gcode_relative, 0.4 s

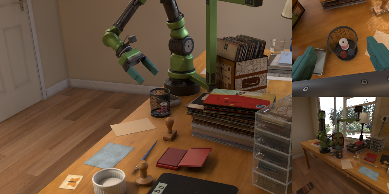R 229 173 157, -48 60 -65, 81 58 -6, 94. Camera 696 1487 600, -30 -88 -36, -94 35 -6

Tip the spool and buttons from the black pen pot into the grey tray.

G91 G1 X-3.5 Y2.8 Z-22.5 A5.3 B0.5 C1.0 S94.0
